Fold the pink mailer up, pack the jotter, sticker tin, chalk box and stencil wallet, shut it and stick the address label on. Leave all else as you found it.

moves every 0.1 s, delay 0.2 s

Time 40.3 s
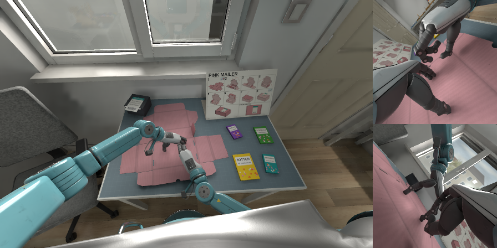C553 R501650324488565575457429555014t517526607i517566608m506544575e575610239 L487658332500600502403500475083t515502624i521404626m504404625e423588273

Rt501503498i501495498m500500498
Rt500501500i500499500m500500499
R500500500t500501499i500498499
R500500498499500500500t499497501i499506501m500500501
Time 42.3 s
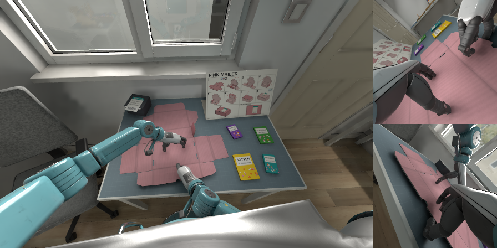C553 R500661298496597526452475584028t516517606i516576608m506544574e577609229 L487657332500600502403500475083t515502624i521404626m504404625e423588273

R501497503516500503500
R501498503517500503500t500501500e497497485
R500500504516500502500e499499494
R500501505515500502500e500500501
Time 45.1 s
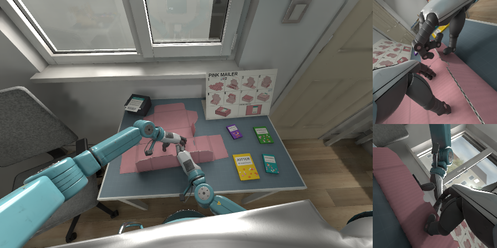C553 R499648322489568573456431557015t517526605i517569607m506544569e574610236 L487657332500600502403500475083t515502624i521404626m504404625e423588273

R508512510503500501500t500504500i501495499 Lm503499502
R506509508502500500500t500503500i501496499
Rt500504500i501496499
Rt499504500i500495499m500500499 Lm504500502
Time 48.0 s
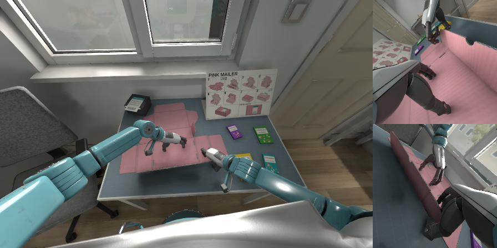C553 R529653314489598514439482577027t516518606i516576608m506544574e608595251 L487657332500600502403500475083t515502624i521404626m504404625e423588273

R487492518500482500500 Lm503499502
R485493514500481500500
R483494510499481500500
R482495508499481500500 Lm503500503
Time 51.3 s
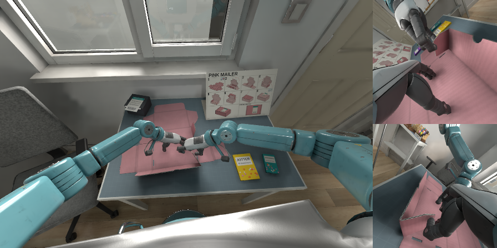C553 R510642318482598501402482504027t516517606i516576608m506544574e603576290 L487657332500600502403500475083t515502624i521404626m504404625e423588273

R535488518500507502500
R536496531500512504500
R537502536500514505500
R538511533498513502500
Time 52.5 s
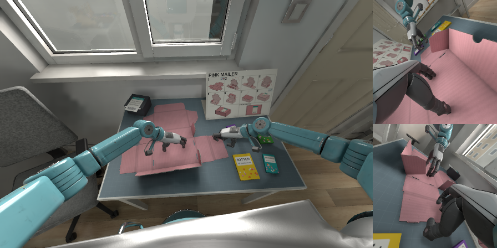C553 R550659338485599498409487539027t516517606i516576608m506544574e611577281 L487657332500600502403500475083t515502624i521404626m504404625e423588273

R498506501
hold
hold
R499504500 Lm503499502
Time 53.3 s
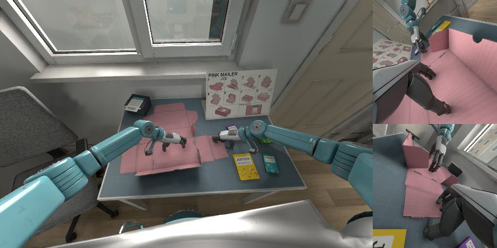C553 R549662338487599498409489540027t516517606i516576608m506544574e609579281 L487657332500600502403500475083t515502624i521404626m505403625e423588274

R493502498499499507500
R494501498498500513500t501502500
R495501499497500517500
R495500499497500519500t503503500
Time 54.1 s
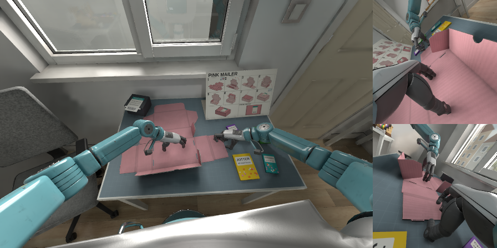C553 R548659338457590493417463541029t515516607i516576608m506544574e604587277 L486657332500600502403500476083t515502624i521404626m505404626e423588274

R492499498498500513500 Lm501499501
R490498498499500509500t504504499
R490496498
R491494499500500504500t503504499 Lm501496502
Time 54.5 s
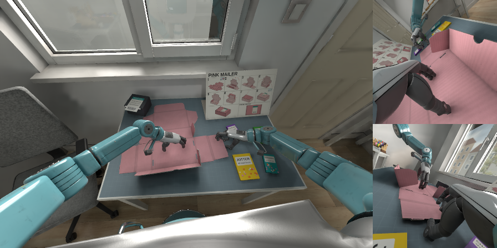C553 R548657337443582491423451542028t516517607i516576608m506544574e599589278 L486657332500600502403500476082t515502624i521404626m504407625e423588274

R490490500 Lm501494502
R487488499t502503499 Lm501493502
R484486499 Lm501492502
R482486498 Lm501492502
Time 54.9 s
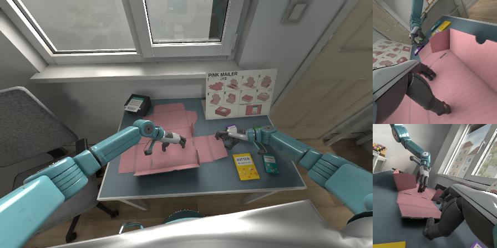C553 R546653337441581491424449542027t517518606i516576608m506544574e602589277 L486657332500600502403500476081t515502624i521404626m504408625e423588274

R479487497 Lm501491502
R480490497501500501500t499501500 Lm501490502
R491494498508501500500 Lm501490502
R505498499515502499500t497498501 Lm501490502
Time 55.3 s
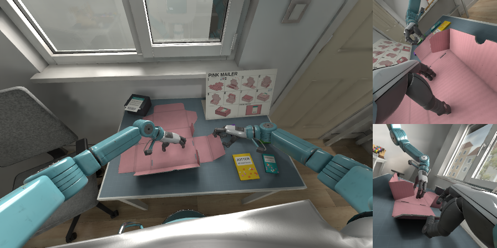C553 R541646337441580492425449541024t519521605i516576608m506544574e606587275 L486657332499600502403500476082t515502624i521404626m504407625e423588274

R514498501519502499500 Lm501489502
R518499501519502499500t498498501
R521507502514502499500t499498501 Lm500489501
R522514503508501498500 Lm500489501
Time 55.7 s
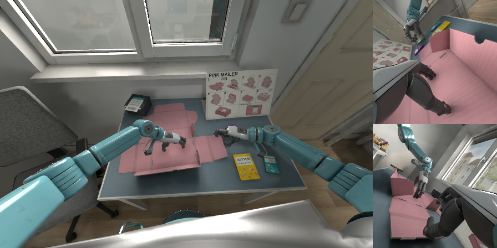C553 R546645337443581513424442530026t516519606i516576608m506544574e610588267 L486657332500600502403500476082t515502624i521404626m505406625e423588274

R514511503 Lm500488501
R505505502
hold
Lm500487501
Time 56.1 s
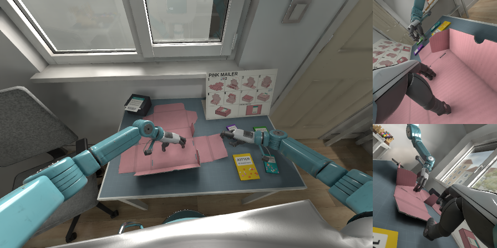C553 R552649338444581519424441526027t516517607i516576608m506544574e609589266 L486657332500600502403500476082t515502624i521404626m504405625e423588274

R499502501
R496511500500500499500
R492519498
R488518497499501499500 Lm500486501
R484512497e494504501
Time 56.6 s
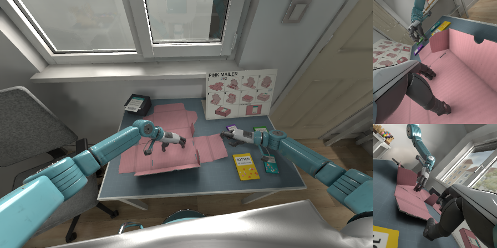C553 R551652337445581519423442526027t516517607i516576608m506544574e607591266 L486657332500600502403500476082t515502624i521404626m504405625e423588274

R480507497
R479501498500499500500
R483493500501493501500 Lm500486501
R488484503501487503500
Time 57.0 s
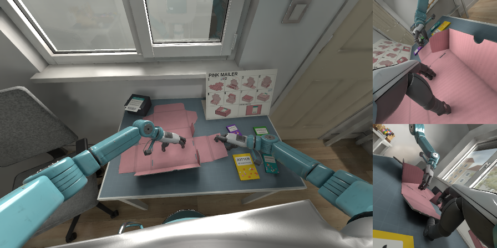C553 R543656336446582519423442527027t515517607i516576608m506544574e604593266 L486657332500600502403500476083t515502624i521404626m504405625e423588274

R490479503500489503500 Lm500485500
R489477500t500500499
R487478498500499500500
R485479499500500499500t500501499
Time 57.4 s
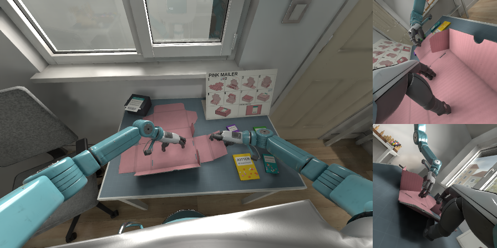C553 R538649336441580512422440516028t516517607i516576608m506544574e604591270 L486657332500600502403500476083t515502624i521404626m504405625e423588273

R483480499499500498500
R482481498499500496500t501501500e511487507
R479483498498500491500t501500500e511482514 Lm499485500
R476484498497500487500e508478522
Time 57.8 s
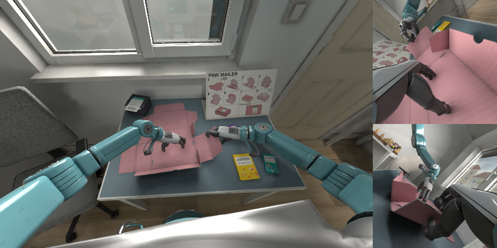C553 R531640335443582512420442516027t516518606i516576608m506544574e609587271 L486657332500600502403500476083t515502624i521404626m504404625e423588274

R474487498496500485500
R473490498496500485500 Lm500484500
R473493497496500485500
R472496497496500486500
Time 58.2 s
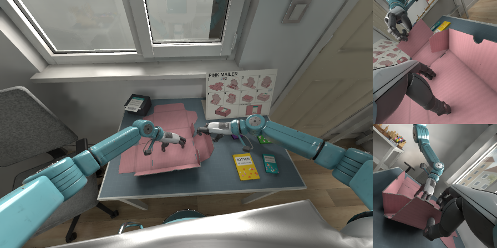C553 R521634333460591509410459518028t516517607i516576608m506544574e610577282 L486657332500600502403500476083t515502624i521404626m504404625e423588274

R472500497496500486500
R471503497497501486500m500499501e473494526
R471506497497501486500t502502499
R474508498496501486500
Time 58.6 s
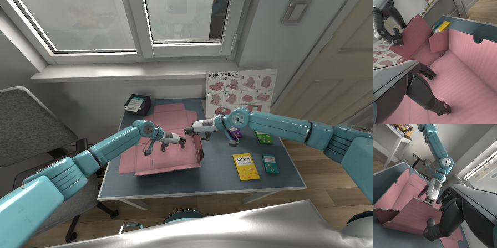C553 R510632332481598504404480518029t515516607i516576608m506544574e601572294 L486657332500600502403500476083t515502624i521404626m504404625e423588274

R485507500497501491500t503502499
R495505501
Rt503503498
Rm499498501
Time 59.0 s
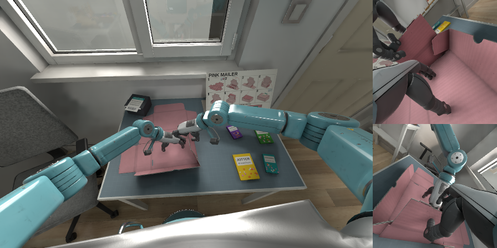C553 R502633330497600502402497519029t515516607i516576608m506544574e592572300 L486657332500600502403500476083t515502624i521404626m504404625e423588274

R503503502499501502500t503503498
R515500504500501507500t503503498
R529498506501501511500m500498501
R537500507501501513500t503503498
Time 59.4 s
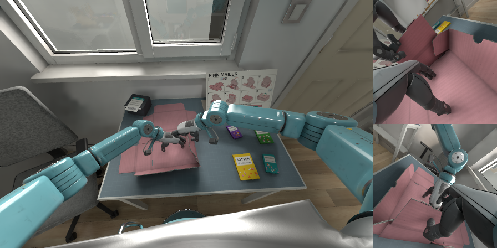C553 R503633331496600502402496519028t516517607i516576608m506544574e595571299 L486657332500600502403500476083t515502624i521404626m504404625e423588274

R538503507500501512500 L501511497m499484501
R537506507501501511500t501501499 L501502497
R537508507502501511500 L499491497
R537509506502501510500t499499500 L487485500m500492499
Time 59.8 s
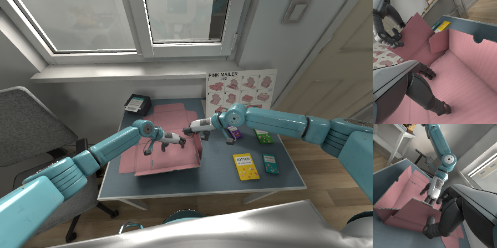C553 R516632333480598505404479519025t518520605i516576608m506543574e608570290 L486657332500600501403500476084t515502624i521404626m504402626e422588273

R536508505501500509500t498498501m500501500 L473480503m501507500
R533504505501500507500 L463483502m501512500
R531498505501500505500t498498501 L463486502m501513500
R524486504 L477491502m500509499
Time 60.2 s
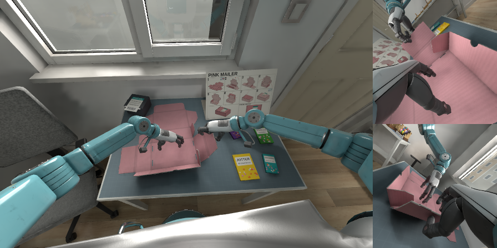C553 R531635335466594507408466518025t517519606i516576608m506543575e614574279 L478651331496600500403496476088t515502624i521404626m504393626e414584272

R516477503500500501500 L492497501
R508482502 L499500500
hold
hold
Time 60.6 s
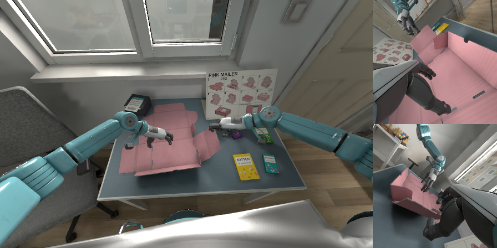C553 R539628336463593508409462518027t516518607i516576608m506543575e619570277 L470648332496600499403496477083t515502624i521404626m504404625e410583271

hold
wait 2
R499500499
Re501496502
hold
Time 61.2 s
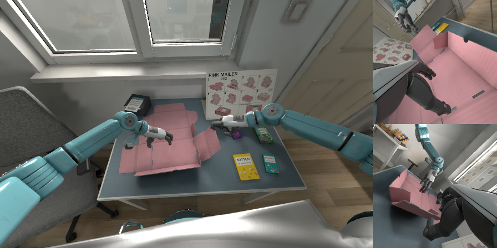C553 R539628336463593507409462518027t516518607i516576608m506543575e619570277 L470648332496600499403496477083t515502624i521404626m504404625e410583271

hold
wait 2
Lt500501500i500498500m500506500
Lt500504500i498495500m500526492
Lt500508500i496492499m501547471
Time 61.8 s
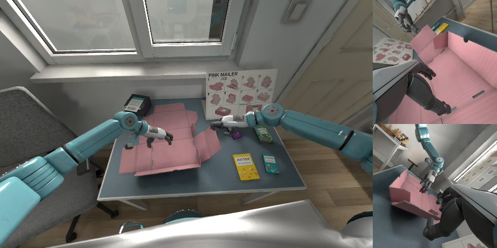C553 R539628336463593508409462518027t516518607i516576608m506543575e619569277 L470648332496600499403496477083t515502624i521404626m504405625e410583271

Lt500509499i495493498m502544454
hold
Li498498499m501508479
Lm501502493
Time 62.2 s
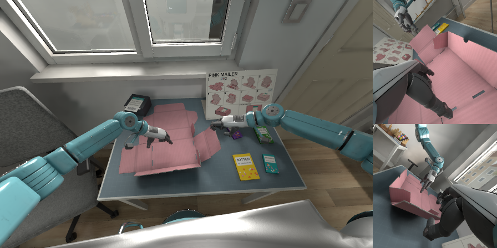C553 R539628336463593507409462518027t516518607i516576608m506543575e619569277 L470648332496600499403496477070t515511623i516398625m506455584e411583271

Lm500501495
Lm500500496
Rt501498504i500503506m500500504
Rt502491512i500513514m500502519
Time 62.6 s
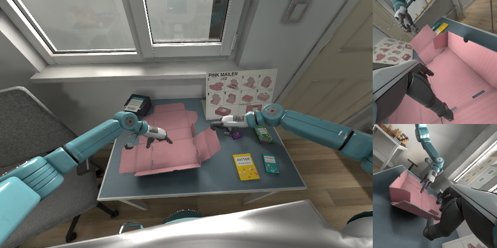C553 R539628336463593507409462518027t516518607i516576608m506543575e619569277 L470648332496600499403496477071t515512623i516396624m506457575e411583271

Rt501481516i502523516m498522541
Rt498475513i503525510m498555545
Rt500479506i505516503m499554531
Rm500542511
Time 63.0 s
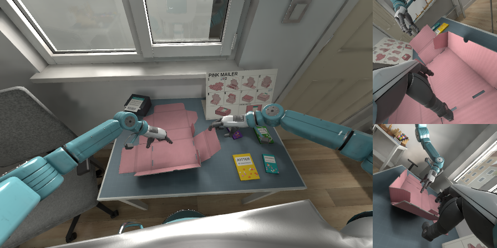C553 R539628336463593507409462518065t517500623i517599624m504561615e619569277 L470648332496600499403496477071t515512623i516396624m506456575e411583271

Rt499495499m501520500
Ri501501500
Rm500505500
hold
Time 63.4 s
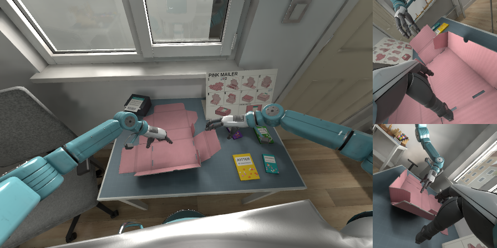C553 R539628336463593507409462518096t516488623i521604625m504604625e619569277 L470648332496600499403496477071t515512623i516396624m506456575e411583271

hold
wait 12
R486497499500496493500t500506501i500495501m500498499 L494502503500497499500t500498501i500501500
R471494498499492486500t500509501i500492501m500492499 L488503506501494499500t500495501i500503501
R464491499499490483500t500509501i500492501m500490500 L485503507501493498500t500490503i500507502m500500499
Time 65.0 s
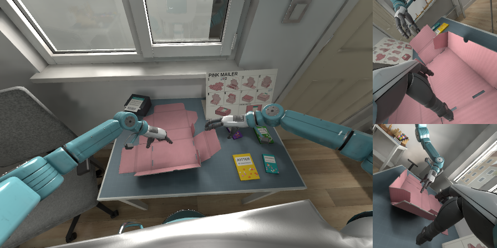C553 R537628336466594507407466516096t515489623i521605624m504606625e618568279 L469648332496600499403496475071t515512623i516396624m506456575e410583271

R465492498499490483500i500495500m500494500 L485503507501493498500t500498501i499501500
R466493498499490483500t500504501 L486503507501493498500t500497501i500501500
R465496498499490484500t500501500m500498500 L486503507501493498500t500492501i500507501m500500498
R461500498499492487500 L486503507501493498500t500500499i500496499m500500501
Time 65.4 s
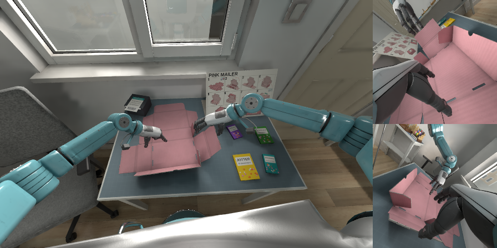C553 R523625335490599502401490502084t515498624i521596625m504598625e607565293 L463649335499600500406499465061t515506625i515404627m506456574e408583269

R456506498499495491500 L486504507501493498500t500499499i500496498m500500501
R454516497500498495500e457507518 L486503506501493498500t500501499i500493498
R456525498e459512511 L486503506501494498500t500497500i500501499
R471534499e470517502 L485503507501494499500t500495500i500505499
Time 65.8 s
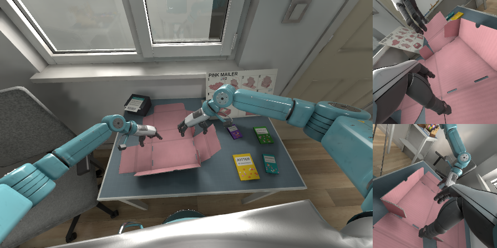C553 R506628334505600500400505494083t515498624i521596625m504596625e589566304 L457651338502600502410503456057t515503624i515405627m506456574e406584267

R487541499500500501500e480520496 L486503508502493499500
R497544500 L487503507502493498500t500496500i500493498
R500544499 L486503506501493498500t500497498i500487498
R500540500 L485503506501493498500t500496496
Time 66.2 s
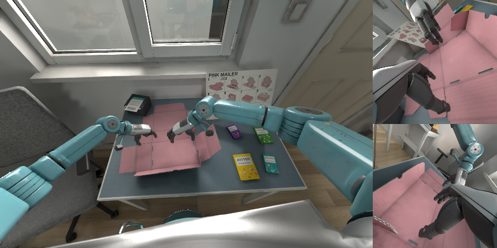C553 R498644334504600500400504494083t515498624i521596625m504596625e578574303 L451652341504600504415506447050t515498625i515409626m506456574e405584265

R501534500 L486503507501493498500t500496494e496498499
R503525498 L486504507501493498500t500496493
R506517496 L486503507501493499500t500495491
R508514496 L486504506501493499500t500494491
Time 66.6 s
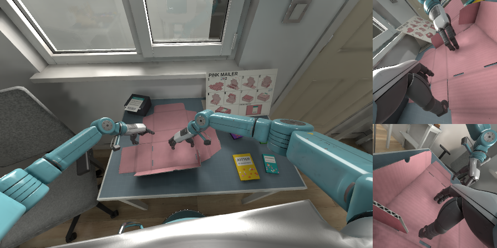C553 R498657334503600501400503494082t515498624i521596625m504595624e574581300 L445653344507600506421509439051t515493619i515398625m506456574e403584264

R506513496 L487505507501494498500t500494491
Ri501498501m500500502 L490511507501495498500t500495496i500504501
Ri501497501 L495516506501495499500t501488495i500517503m500500498
Rm500500503 L501519504t500499498i500502500m500501500
